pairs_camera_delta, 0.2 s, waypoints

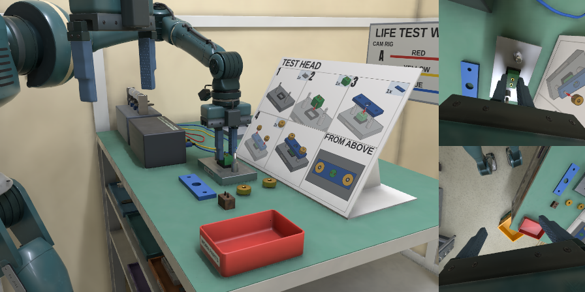R -136 -83 523, 1 96 29, 46 -26 85, 110. L 16 18 913, 0 96 29, 91 -12 40, 21. Base. Camera 1178, -1 -96 -29

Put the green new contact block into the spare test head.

L: position x=+0 y=+5 z=+1 grip=-20
